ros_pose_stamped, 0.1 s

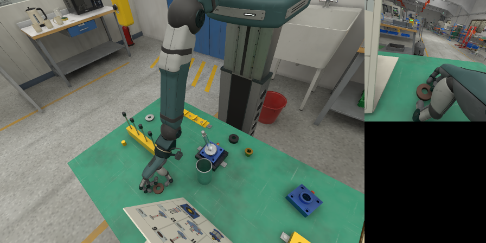R 676 115 0, 20 43 -88, 91 -42 0, 32, tips 16 14 109, 16 80 109, 6 43 74. Base. Camera 751 415 645, -43 -54 -72, -70 70 -11
pose: {position: {x: 0.6757, y: 0.1148, z: 0.0003}, orientation: {x: -0.818, y: -0.521, z: -0.206, w: 0.133}}
gripper: {position: 0.0323}
thumb: {thumb_x: 0.0157, thumb_y: 0.0141, thumb_z: 0.1088}
index: {index_x: 0.0157, index_y: 0.0795, index_z: 0.1093}
middle: {middle_x: 0.0062, middle_y: 0.0434, middle_z: 0.0742}
base: {forward: 0.0000, left: 0.0000, turn_left: 0.000}

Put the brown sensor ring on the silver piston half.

pose: {position: {x: 0.6765, y: 0.1156, z: -0.0018}, orientation: {x: -0.818, y: -0.520, z: -0.206, w: 0.133}}
gripper: {position: 0.0262}
thumb: {thumb_x: 0.0164, thumb_y: 0.0183, thumb_z: 0.1062}
index: {index_x: 0.0168, index_y: 0.0745, index_z: 0.1073}
middle: {middle_x: 0.0062, middle_y: 0.0435, middle_z: 0.0739}
